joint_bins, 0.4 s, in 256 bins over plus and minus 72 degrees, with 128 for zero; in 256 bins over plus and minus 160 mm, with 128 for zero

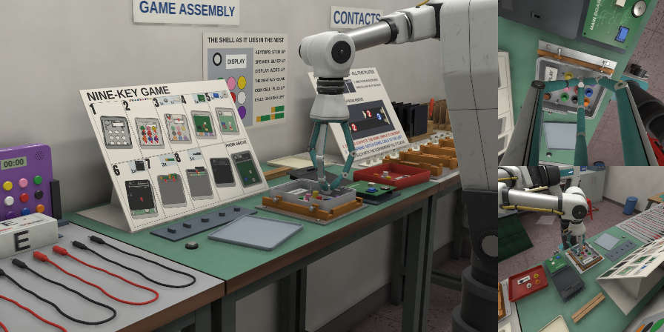R joints 109 49 -111 117 -87 77 80, 433 -146 830, 0 0 -100, -97 24 0, 9, tips 0 -10 199, 9 6 199, -9 5 199. Torso joints 265. Camera -253 886 1151, 65 -73 -22, -75 -67 1

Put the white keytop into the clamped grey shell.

126 127 126 127 125 125 130 0 128 128 128 128 128 128 128 128 128 130
